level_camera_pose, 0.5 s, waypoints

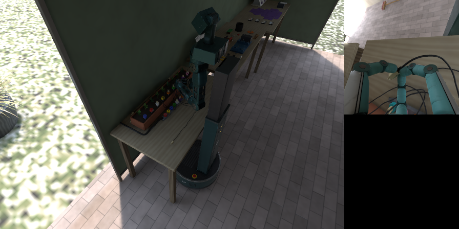R 246 1175 1404, 70 71 10, -59 65 -48, 5, tips 0 -20 137, 4 2 135, -8 5 135. Base. Camera 2154, -1 73 68, 100 1 0
R561794601570571510441565452005t500500500i500500500m500500500 B500500500

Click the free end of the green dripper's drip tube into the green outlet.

R545790599583542537492574433011t500524482i478487473m522487476
